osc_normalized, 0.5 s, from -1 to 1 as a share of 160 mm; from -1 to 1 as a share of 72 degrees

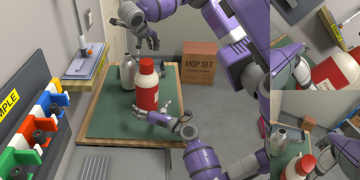R 434 -343 1144, 0 0 -100, -59 -81 0, 96, tips 16 -12 123, 22 106 124, 4 106 125, -12 107 121. L 419 -256 945, 12 -99 0, -99 -12 0, 96, tips 15 36 106, 21 -130 107, 4 -131 108, -13 -131 105. Base. Camera 494 434 1575, -1 -78 -63, -100 5 -5

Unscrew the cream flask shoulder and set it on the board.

[-0.002, -0.006, -0.094, 0.000, 0.000, -0.076, -1.00, 0.000, 0.000, 0.000, 0.000, 0.000, 0.000, 0.000, 0.000, 0.000, 0.000, 0.000, 0.000, 0.007, -0.101, 0.012, 0.000, 0.000, 0.000, -1.00, 0.004, -0.059, 0.048, 0.001, 0.032, 0.024, 0.000, 0.062, 0.050, 0.000, 0.031, 0.032, 0.000, 0.000, 0.000]
